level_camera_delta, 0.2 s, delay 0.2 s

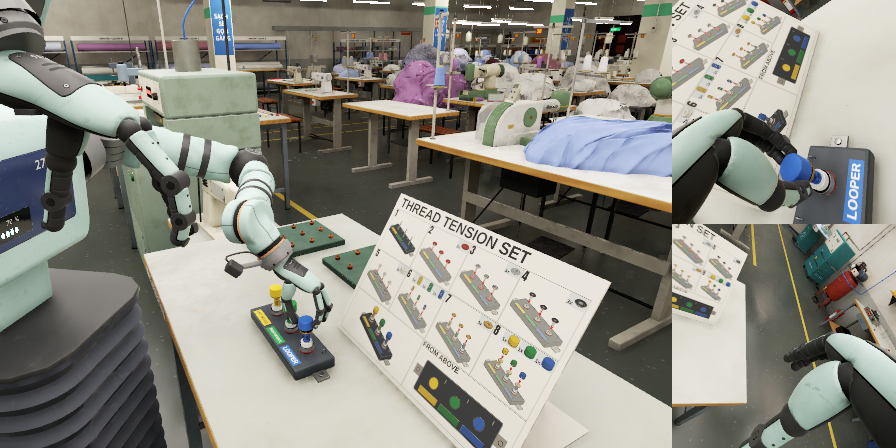R -154 112 292, 0 100 0, 99 0 -15, 81, tips 13 -10 103, 18 89 104, 3 90 105. L -58 451 681, 1 100 -1, -98 2 21, 26, tips 14 -19 104, 20 -57 105, 5 -59 106. Base. Camera 1336, 0 37 93, 100 1 0

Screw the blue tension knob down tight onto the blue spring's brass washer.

R500500499 L500500499501433499499t500500500i500501500m500500500 B500500500
